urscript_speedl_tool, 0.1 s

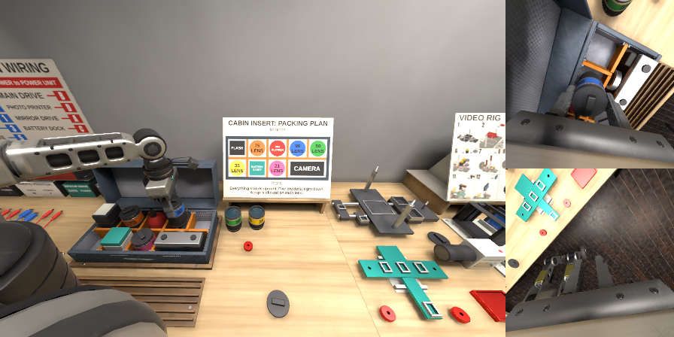R 450 235 -23, 0 100 0, 85 0 -52, 22. L -242 385 360, 0 100 1, 16 1 -99, 55. Base. Head 31 34. Camera 507, 0 57 82, 100 0 0

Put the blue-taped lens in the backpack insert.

speedl(in_tool([0.000, 0.000, 0.000, 0.00, 0.00, 0.00]), a=5) # right
rq_move(203) # right
speedl(in_tool([-0.003, -0.001, 0.079, 0.00, 0.00, 0.00]), a=5) # left
rq_move(151) # left
set_base([0.000, 0.000, 0.00])
set_head([0.00, 0.00])
